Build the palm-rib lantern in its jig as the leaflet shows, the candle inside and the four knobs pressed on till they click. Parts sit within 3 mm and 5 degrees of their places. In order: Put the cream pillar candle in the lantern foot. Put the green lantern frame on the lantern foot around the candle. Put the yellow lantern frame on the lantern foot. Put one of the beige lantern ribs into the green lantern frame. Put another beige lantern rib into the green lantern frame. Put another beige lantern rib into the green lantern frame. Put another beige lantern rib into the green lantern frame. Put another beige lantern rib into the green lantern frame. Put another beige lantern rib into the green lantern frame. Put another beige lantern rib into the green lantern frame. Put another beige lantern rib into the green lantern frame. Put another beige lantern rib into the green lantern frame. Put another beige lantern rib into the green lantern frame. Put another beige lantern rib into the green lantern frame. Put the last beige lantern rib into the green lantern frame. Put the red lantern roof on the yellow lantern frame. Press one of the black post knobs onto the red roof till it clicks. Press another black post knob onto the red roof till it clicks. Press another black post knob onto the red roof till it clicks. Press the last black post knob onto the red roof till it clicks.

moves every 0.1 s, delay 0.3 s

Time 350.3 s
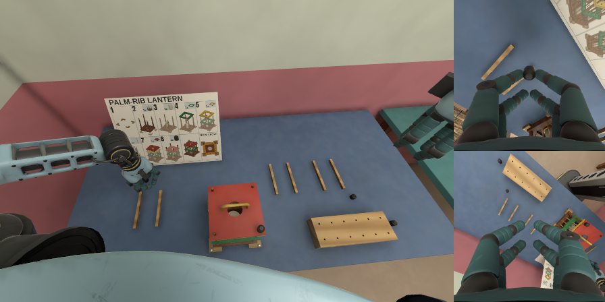C557 R588568303500600500424500435012t519486631i519514632m481514631r481486631e624530237 L430647317500600501560500580015t519515630i519484631m481491629r481509629e378556272

L562466492500486499500
L562466492500486499500
L563468492500486499500e539511543
L563471491499486500500t500498500i500506498
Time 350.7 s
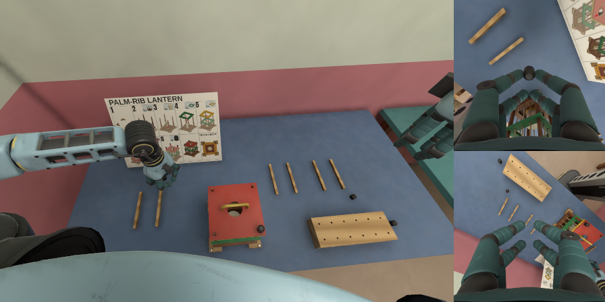C557 R588568303500600500424500435012t519486631i519514632m481514631r481486631e624530237 L451636315500600501546500589015t519515630i519484631m481491629r481509629e383560281

L565476492499486500500
L566481491500485500500
L568487491500485499500
L569492490500485499500
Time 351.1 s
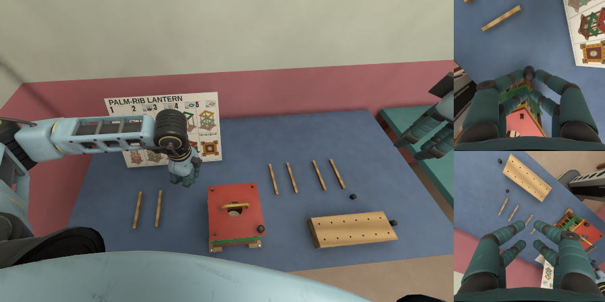C557 R588568303500600500424500435012t519486631i519514632m481514631r481486631e624530237 L471625313500600500531500595015t519516631i519484631m481491629r481509629e395565295

L569495490500485499500
L570496491500484499500
L570497491501484499500
L568497491501484499500
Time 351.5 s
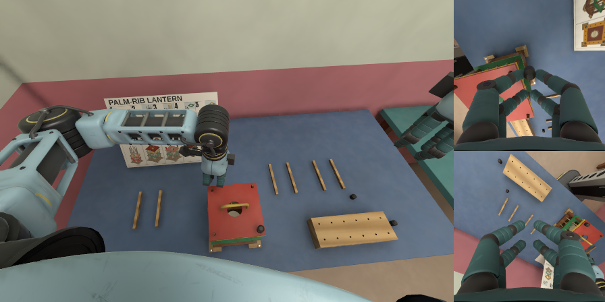C557 R588568303500600500424500435012t519486631i519514632m481514631r481486631e624530237 L494621310499600500515500599015t519516631i519484631m481491629r481509629e415569307

L558497492501487499500
L545497493501490499500
L527498496501494499500
hold
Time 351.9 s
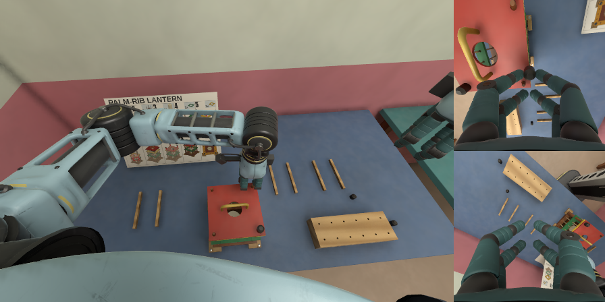C557 R588568303500600500424500435012t519486631i519514632m481514631r481486631e623530237 L516620308499600500497500600015t519516631i519484631m481491629r481509629e438572312

hold
hold
L499500499500500499500
L499500499
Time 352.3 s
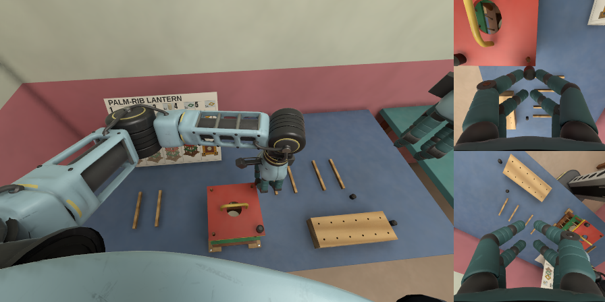C557 R588568303500600500424500435012t519486631i519514632m481514631r481486631e623530237 L526620307499600500490500599015t519516631i519484631m481491629r481509629e450572311

hold
hold
Lt500496499i500504499
hold
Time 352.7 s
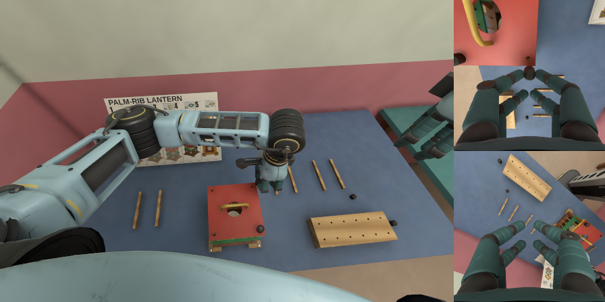C557 R588568303500600500424500435012t519486631i519514632m481514631r481486631e623530237 L526620307500600500490500599015t519516631i519484631m481491629r481509629e450572311

hold
hold
hold
L498499499
L497499499
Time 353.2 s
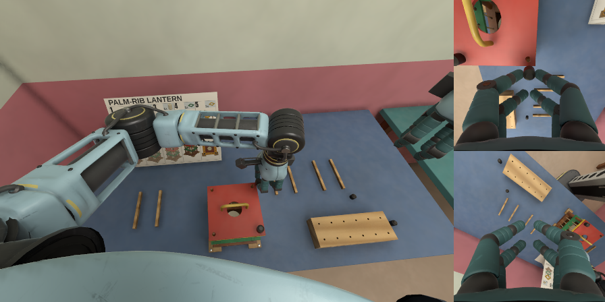C557 R588568303500600500424500435012t519486631i519514632m481514631r481486631e623530237 L526620307500600500490500599015t519515631i519484631m481491629r481509629e450572311

hold
hold
hold
L493502499t500496498i500508497m500502499r500498499
L489503498t500493497i500512495m500507497r500494497
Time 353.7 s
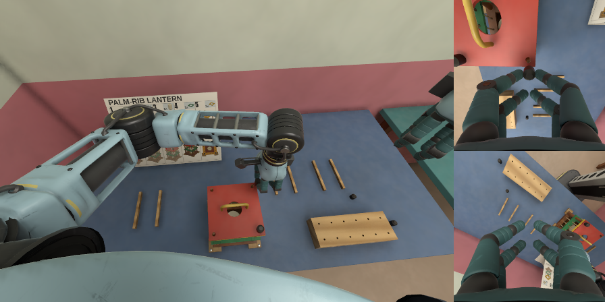C557 R588568303500600500424500435012t519486631i519514632m481514631r481486631e623530237 L526620307500600500490500599015t519515631i519484631m481491629r481509629e449572311

L486504497t500491496i500515494m500509496r500491496
L488504497t500490496i500516493m500509496r500491496
hold
L496502499i500516493
L498503499
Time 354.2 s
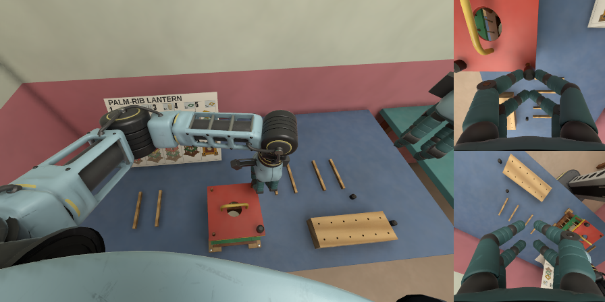C557 R588568303500600500424500435012t519486631i519514632m481514631r481486631e623530237 L523621306500600500490500599013t519514630i519485631m481494628r481506628e447572311

L499504499
L499504499
L499503499
hold
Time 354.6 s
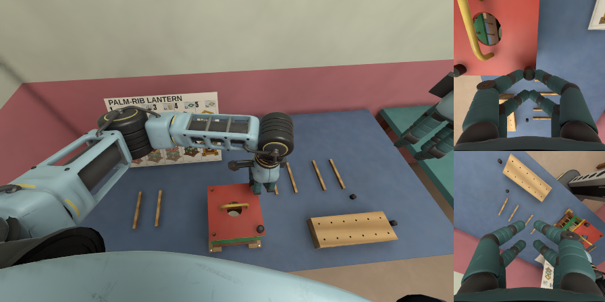C557 R588568303500600500424500435012t519486631i519514632m481514631r481486631e623530237 L522622306500600500490500599013t519514630i519485631m481494628r481506628e445573311

L499502499
hold
hold
L499503499t500488496i500518493m500510495r500490495
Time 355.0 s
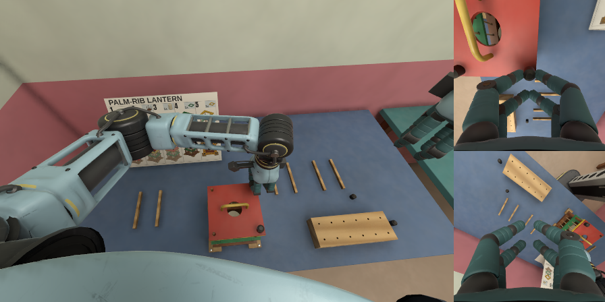C557 R588568303500600500424500435012t519486631i519514632m481514631r481486631e623530237 L522623306500600500490500599013t519515630i519485630m481494628r481506628e446573311

L499505499i500519492m500511494r500489494
L499507499
L499509499m500511495
L500510499i500517493m500510495r500490495
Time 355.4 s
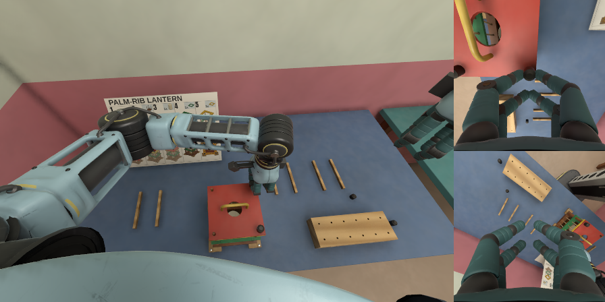C557 R588568303500600500424500435012t519486631i519514632m481514631r481486631e623530237 L522623306500600500490500599013t519515630i519485630m481494628r481506628e446573311

L499510500t500490496i500516493m500509496r500491496
Li500515494m500508496r500492496
Lt500491497
L497499500i500514495m500507497r500493497
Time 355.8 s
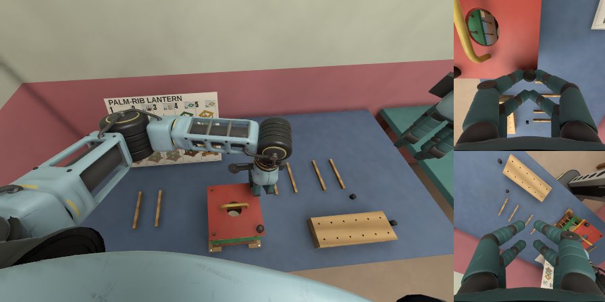C557 R588568303500600500424500435012t519486631i519514632m481514631r481486631e623530237 L522625306500600500490500599012t519514630i519486630m481494628r481506628e445574311

L498495500
L498493500
L498493499t500492497
L498494499i500514494m500506497r500494497
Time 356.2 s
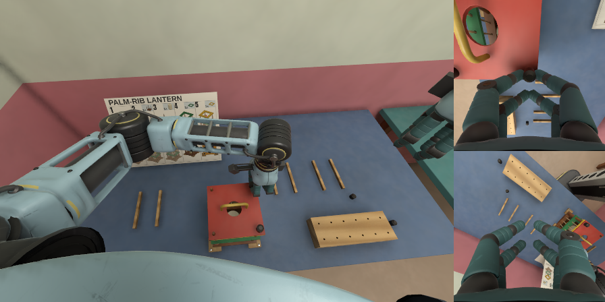C557 R588568303500600500424500435012t519486631i519514632m481514631r481486631e623530237 L522626306500600500490500599012t519514630i519486630m481494628r481506628e445575311

Lt500493498i500513495m500505498r500495498
Lt500494498
Li500512495m500504498
Lr500496498
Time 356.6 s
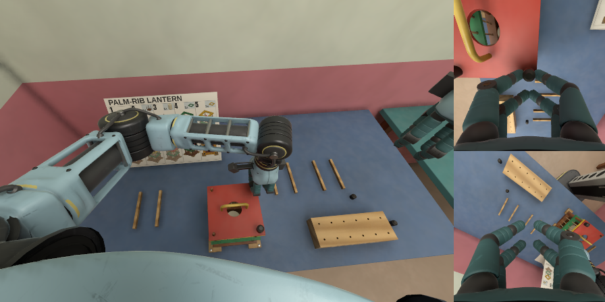C557 R588568303500600500424500435012t519486631i519514632m481514631r481486631e623530237 L522624306500600500490500599012t519514630i519485631m481494628r481506628e445574311

Li500511496m500503499
Lt500497499i500505498m500502499r500498499
Lt500499500i500500501m500501500r500499500
Lt500502500i500498500m500498500r500502500
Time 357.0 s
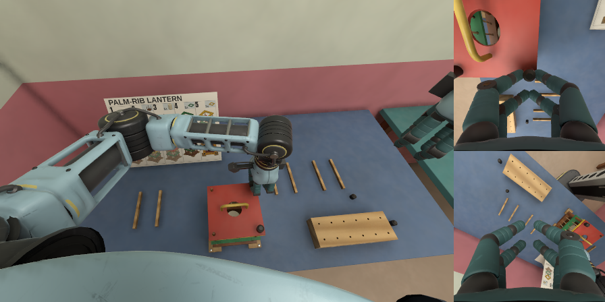C557 R588568303500600500424500435012t519486631i519514632m481514631r481486631e623530237 L522624306500600500490500599012t519514631i519485631m481494628r481506628e445574311

Lt500504500i500496500m500496500r500504500
Lt500508500i500493499m500490501r500511501
Lt500507500i500493500m500489502r500512502
Lt500504500i500497500m500490502r500511502
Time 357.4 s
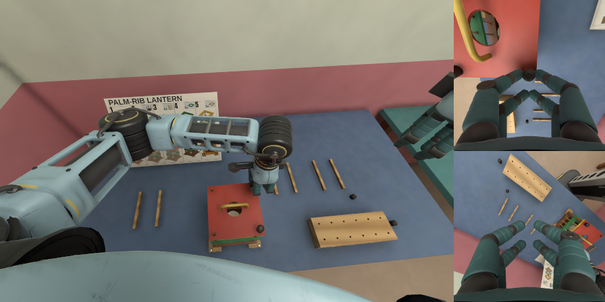C557 R588568303500600500424500435012t519486631i519514632m481514631r481486631e623530237 L522624306500600500490500599016t519515631i519483631m481492629r481507629e445574311

Lm500493501
Lr500504501
hold
Lm500498500
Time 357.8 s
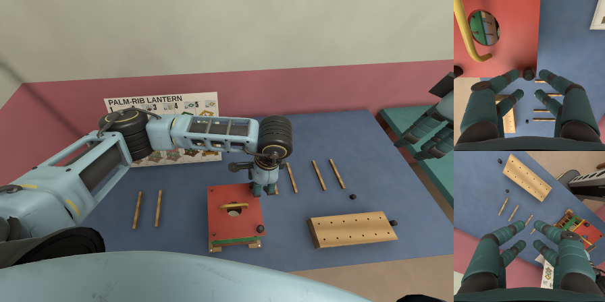C557 R588568303500600500424500435012t519486631i519514632m481514631r481486631e623530237 L522624306500600500490500599029t519522631i519477631m481482630r481519630e445574311

Lr500501500
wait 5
L500501498
L501503498
hold
hold
hold
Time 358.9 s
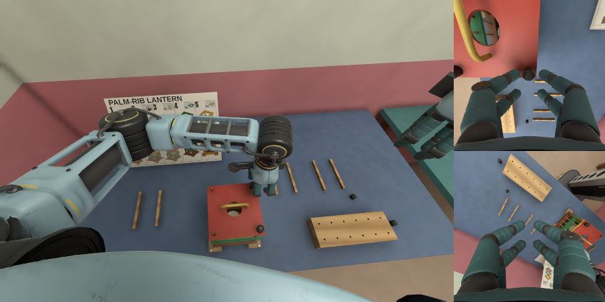C557 R588568303500600500424500435012t519486631i519514632m481514631r481486631e623530237 L522624306500600500490500599028t519522631i519478631m481478631r481522631e445574311

Lt500495500i500505500m500505500r500495500
Lm500509500
Lm500504500
Lt500495500i500505500m500504500r500495500
Lt500495500i500504500m500503500r500495500
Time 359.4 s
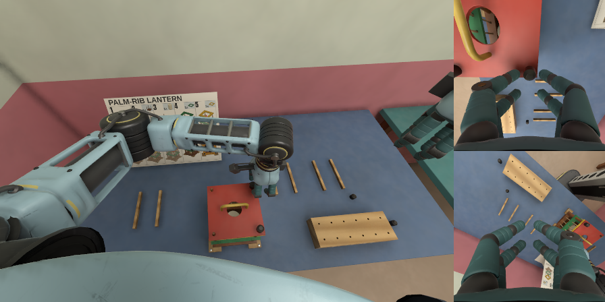C557 R588568303500600500424500435012t519486631i519514632m481514631r481486631e623530237 L522625306500600500490500599027t519522631i519479631m481478631r481521631e446574311

Lt500499500i500502500m500501500r500498500
Lt500496498i500507497m500507498r500494497
Lt500492496i500513494m500512495r500489495
Lt500490496i500516493m500514494r500487494
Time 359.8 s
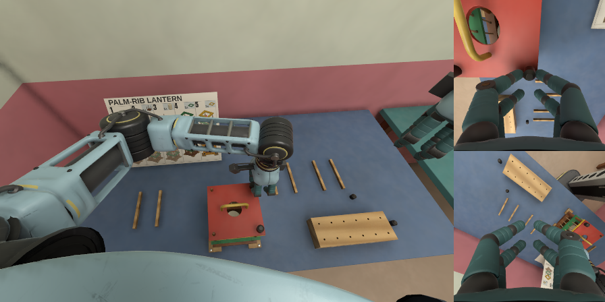C557 R588568303500600500424500435012t519486631i519514632m481514631r481486631e623530237 L522625306500600500490500599016t519516631i519483631m481484631r481515631e446574311

hold
Lt500490496i500516494m500507497r500493497
hold
hold
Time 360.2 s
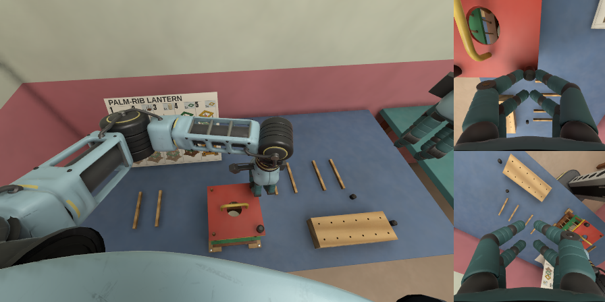C557 R588568303500600500424500435012t519486631i519514632m481514631r481486631e623530237 L522625306500600500490500599014t519515630i519485630m481493627r481507627e446574311

Lt500486494i500522490m500513494r500487494
Lt500485493i500524488m500514492r500485492
L498501499i500525488m500515492
L498504499t500485494i500524488m500514492
